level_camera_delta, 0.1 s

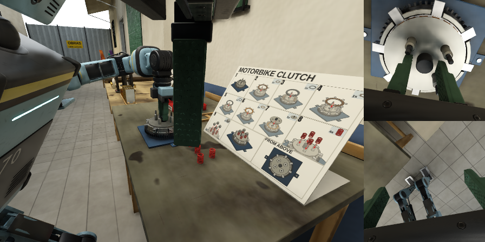R -4 54 60, 0 100 0, -14 0 -99, 110. L -71 230 642, -1 100 0, 43 1 -91, 35. Base. Camera 307, 0 36 93, 100 -1 0

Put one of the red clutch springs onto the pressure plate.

R500500500 L505471495500491500500 B500500500
